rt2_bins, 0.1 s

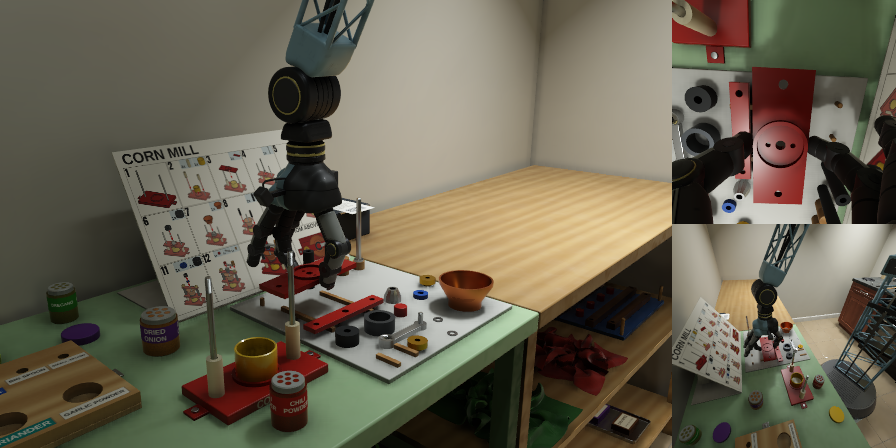R 717 -292 86, 1 0 -100, 93 -37 1, 54, tips 0 -43 176, 30 103 172, 0 33 177, -30 103 172. Camera 320 546 431, 37 -89 -28, -92 -38 -1

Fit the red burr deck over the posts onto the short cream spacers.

0 126 140 141 128 128 128 190 128 128 128 128 127 128 128 128 128 128 127 128
